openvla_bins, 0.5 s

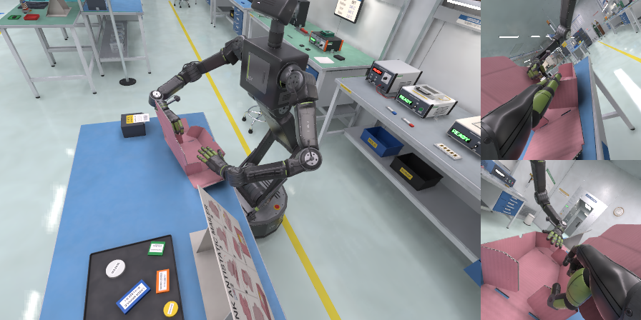R -299 -120 1235, 25 91 32, 59 12 -80, 25, tips 20 19 106, 16 75 108, 6 43 74, -10 40 66, -22 39 60. L -125 39 1181, -37 35 86, 48 87 -15, 29, tips 58 -105 71, 26 -144 97, 4 -154 102, -18 -144 98, -39 -121 88. Base. Camera 855, 8 -73 -67

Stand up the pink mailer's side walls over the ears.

128 128 128 128 128 128 73 128 128 128 128 128 128 128 128 128 128 128 128 128 128 128 105 139 119 125 124 129 78 127 128 128 129 127 127 128 128 128 128 128 128 128 128 128 128 128 128
